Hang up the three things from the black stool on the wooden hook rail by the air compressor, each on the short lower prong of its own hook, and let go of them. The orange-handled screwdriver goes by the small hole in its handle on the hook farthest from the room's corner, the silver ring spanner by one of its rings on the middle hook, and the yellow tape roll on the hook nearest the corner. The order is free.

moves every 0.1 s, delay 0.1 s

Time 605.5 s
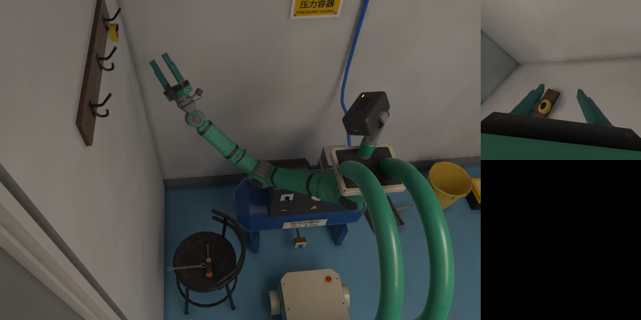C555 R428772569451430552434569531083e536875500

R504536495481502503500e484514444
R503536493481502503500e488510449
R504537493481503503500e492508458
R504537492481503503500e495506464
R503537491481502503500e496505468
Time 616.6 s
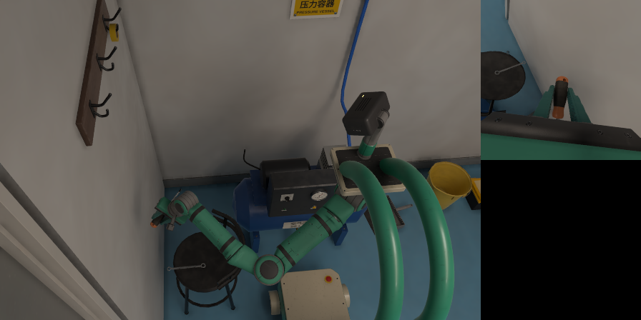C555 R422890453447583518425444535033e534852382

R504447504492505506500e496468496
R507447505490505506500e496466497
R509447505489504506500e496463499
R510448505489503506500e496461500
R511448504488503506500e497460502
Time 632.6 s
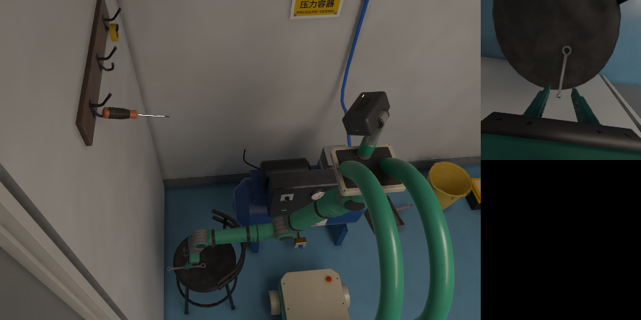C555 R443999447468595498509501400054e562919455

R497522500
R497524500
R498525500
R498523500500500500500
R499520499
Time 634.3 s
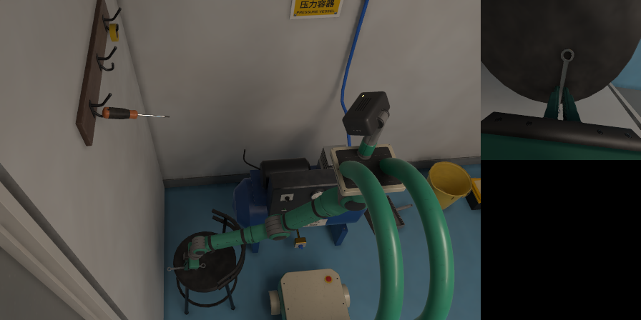C555 R442999446468595497509500400009e553914454

hold
R500494501
R502487501500499500500
R506486500500494500500
R510490500500490500500
R513495500500487500500
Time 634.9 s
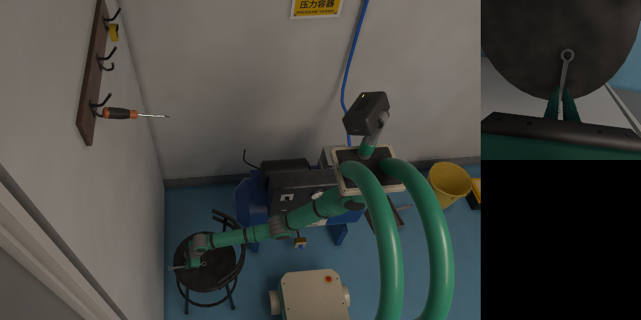C555 R444999446469595496515500401009e557916455

R515498501500485500500
R517500501500484500500
R517500501500484500500
R517500501500484500500
R517499501499484499500
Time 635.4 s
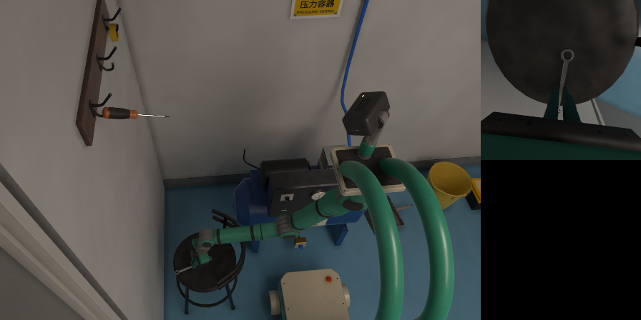C555 R452999446471595487543501410009e566921458

R517500501499484499500
R517500501500484500500
R518500501500484500500
R517500502500484500500
R517500502500484500500
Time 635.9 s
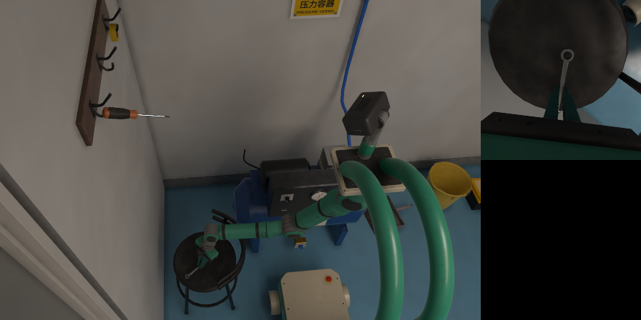C555 R462999447477595478569500428009e573924460

R517500501500484500500
R517500501500484499500
R516500502500485499500
R514504501500487500500
R511509501500490500500
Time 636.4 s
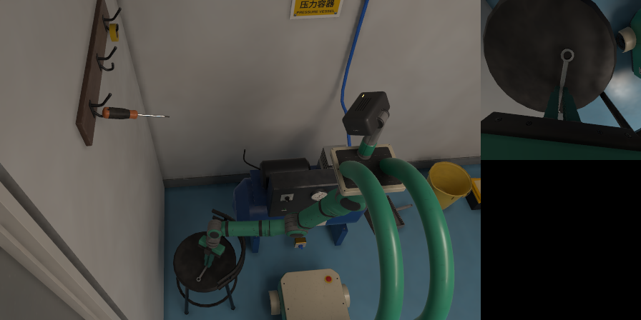C555 R471999447485595473587500452009e577926462

R507512501
R502511501500498500500
R501507500
R500502500
hold
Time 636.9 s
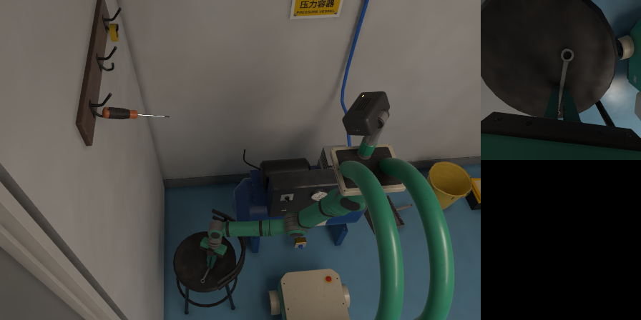C555 R474999448487595471591500458009e576926463

hold
R500500500
hold
hold
hold
R500500500500500500527
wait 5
R500500501503500499500
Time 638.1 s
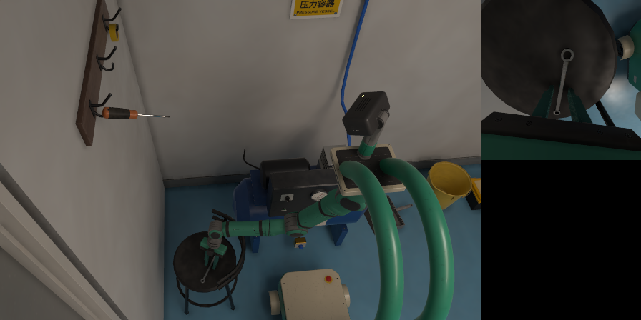C555 R474999448487595471591500458036e576926463

R501499501506500498500
R501498502508500496500
R501497503511500495500
R501496503513500494500
R502497503515500493500
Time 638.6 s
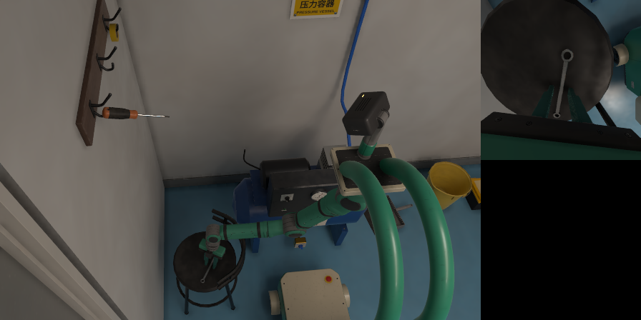C555 R474999449492598483591500458036e574925462

R502498505516500493500
R502500504515500493500
R501501504515500494500
R501502504514500494500
R502503503513500494500
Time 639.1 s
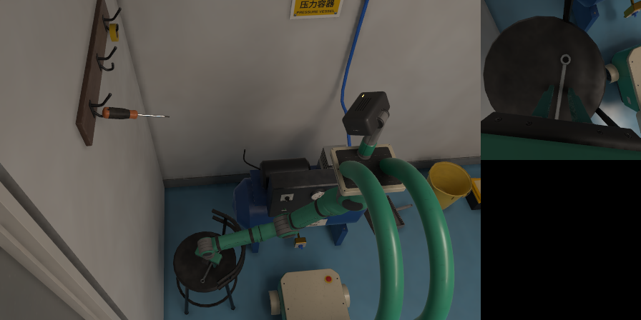C555 R475999451505599512591500458036e563920458

R501503503511500495500
R501502502508500496500
R501501502506500497500
hold
hold
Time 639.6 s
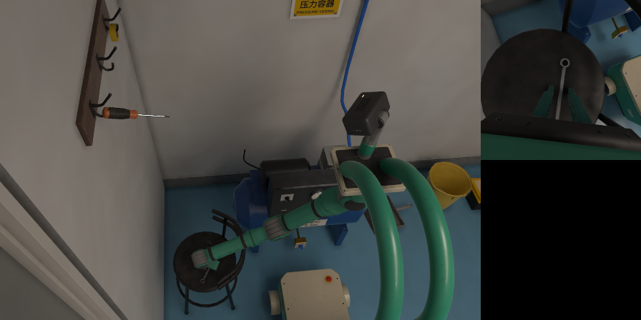C555 R475999452514594530591500458036e552913452

R501501500500500500464
hold
hold
hold
R500501501
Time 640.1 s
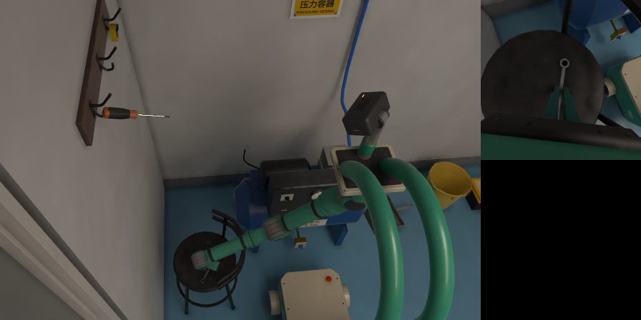C555 R476999452514594531591500458009e552913452

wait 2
R500491501
R500481501
R500471500
R500465500
R500469500
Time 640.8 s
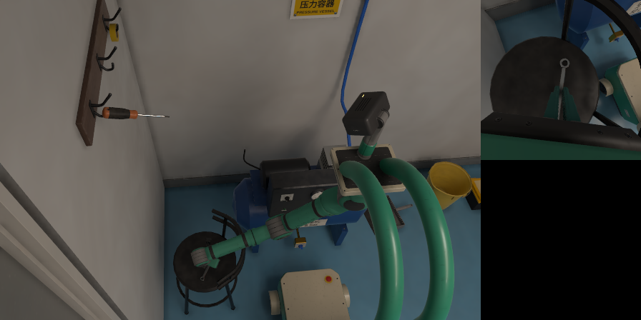C555 R476999452514594530591500458009e555915454

R500478500
R500488500
hold
hold
hold
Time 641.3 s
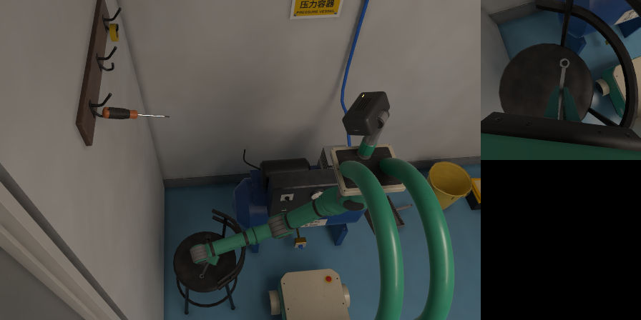C555 R476999452514594531591500458009e557916456

hold
Re504503492
Re505504487
Re505504487
Re504503488
Re504503488
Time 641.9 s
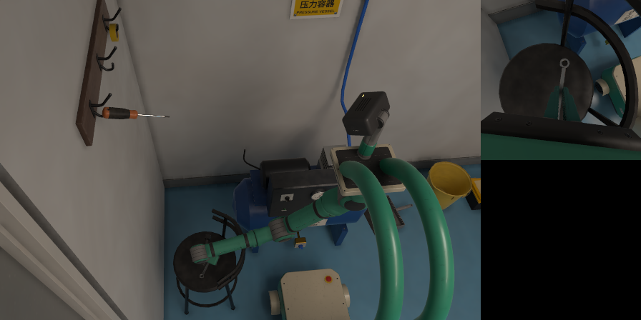C555 R476999452514594530591500458009e559917452

Re504502488
R500499500e503502489
R500492500e503502494
R499484500
R498474501
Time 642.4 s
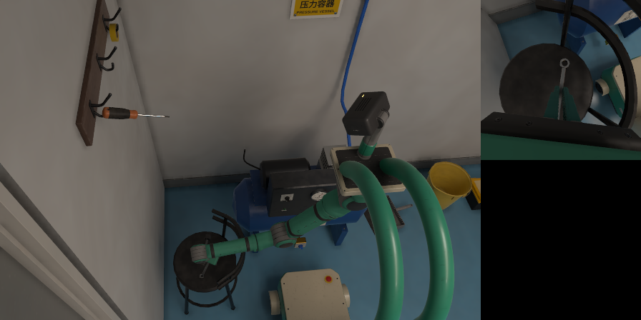C555 R476999452514594531591500458009e560919446

R497465501
R497457502500499501500
R496452502
R495456502500500501500
R495462503500500502500
